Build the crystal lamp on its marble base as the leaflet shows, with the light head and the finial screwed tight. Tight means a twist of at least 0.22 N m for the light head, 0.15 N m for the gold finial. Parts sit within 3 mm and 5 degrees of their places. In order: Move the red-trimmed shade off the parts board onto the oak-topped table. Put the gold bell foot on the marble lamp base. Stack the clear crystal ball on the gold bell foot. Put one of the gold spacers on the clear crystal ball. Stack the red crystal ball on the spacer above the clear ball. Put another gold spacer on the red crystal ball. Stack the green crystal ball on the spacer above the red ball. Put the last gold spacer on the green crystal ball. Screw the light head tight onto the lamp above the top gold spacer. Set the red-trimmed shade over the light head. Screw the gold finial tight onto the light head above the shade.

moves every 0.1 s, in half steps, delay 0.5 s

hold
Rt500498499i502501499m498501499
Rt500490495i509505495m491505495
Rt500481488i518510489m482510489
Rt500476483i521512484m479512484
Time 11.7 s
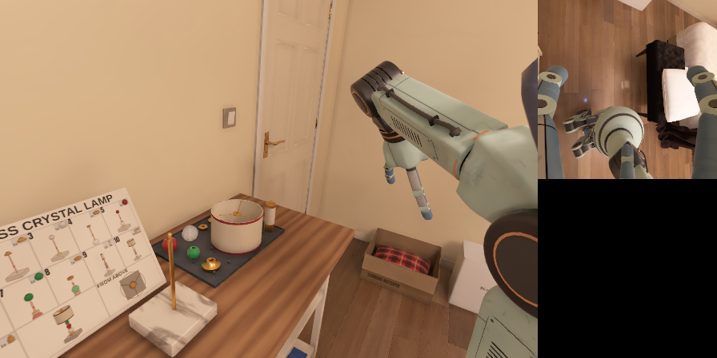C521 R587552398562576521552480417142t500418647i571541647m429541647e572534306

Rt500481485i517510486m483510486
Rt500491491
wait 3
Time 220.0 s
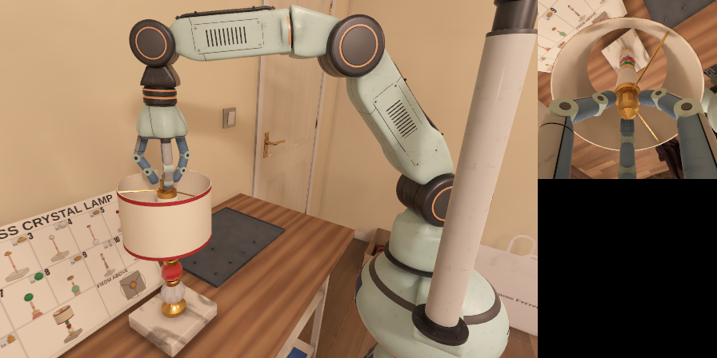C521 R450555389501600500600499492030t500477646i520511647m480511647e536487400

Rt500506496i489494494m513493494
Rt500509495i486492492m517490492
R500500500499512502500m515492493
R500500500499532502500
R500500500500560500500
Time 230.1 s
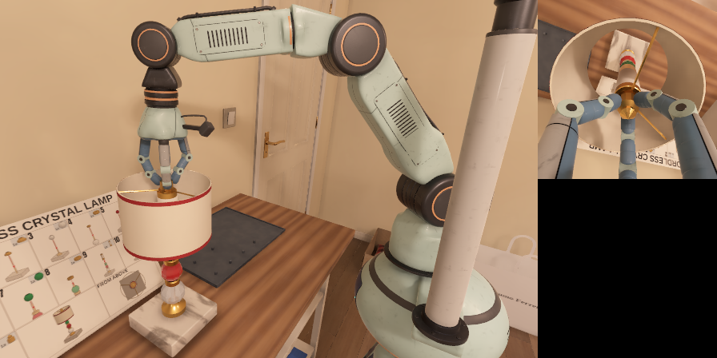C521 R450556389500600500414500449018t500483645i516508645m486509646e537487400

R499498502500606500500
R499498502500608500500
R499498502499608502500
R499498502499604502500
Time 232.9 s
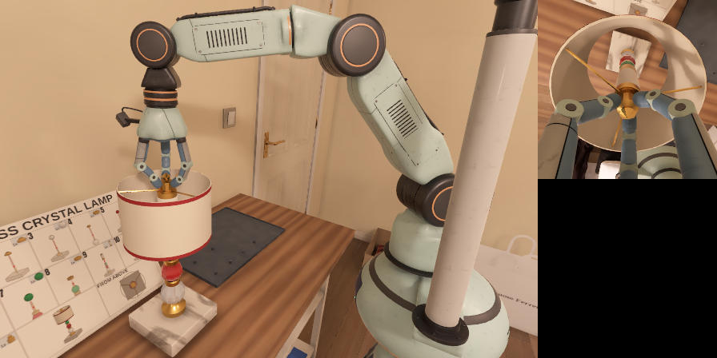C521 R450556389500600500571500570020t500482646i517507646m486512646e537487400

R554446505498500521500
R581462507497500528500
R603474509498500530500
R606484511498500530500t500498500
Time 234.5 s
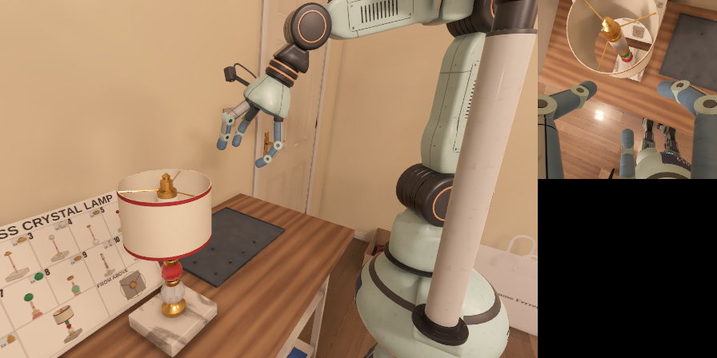C521 R487537393457590496564534569079t500452646i541524647m459524647e600465408

hold
hold
hold
hold
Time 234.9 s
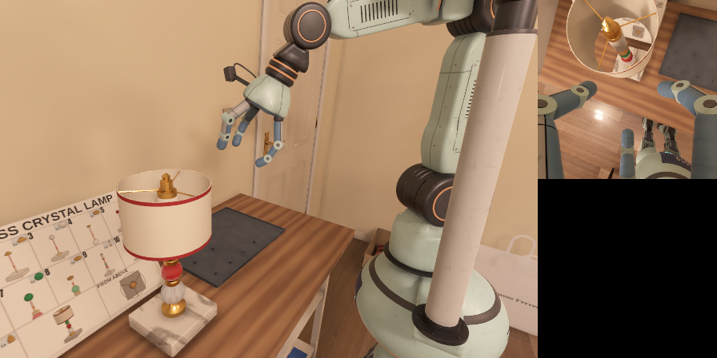C521 R487537393457590496564534569079t500452646i541524647m459524647e600465408

hold
hold
hold
hold
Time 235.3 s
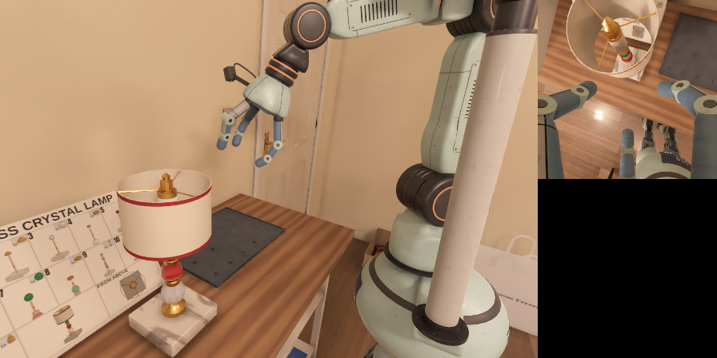C521 R487537393457590496564534569079t500452646i541524647m459524647e600465408

done
